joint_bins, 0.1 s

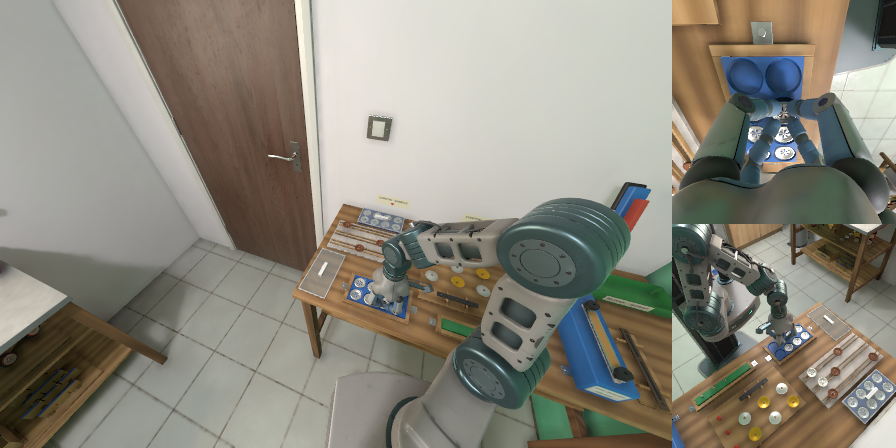R joints 39 -82 6 137 0 37 -80, 385 72 40, 0 0 -100, -53 85 0, 19, tips 0 -18 157, 18 0 157, 0 20 157, -20 0 157. Torso joints 541. Base. Camera 22 176 716, 71 10 -70, 15 -99 0

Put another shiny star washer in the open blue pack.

127 129 128 129 128 127 128 7 128 128 128 128 128 128 128 128 128 128 128 128 128 128 128 128
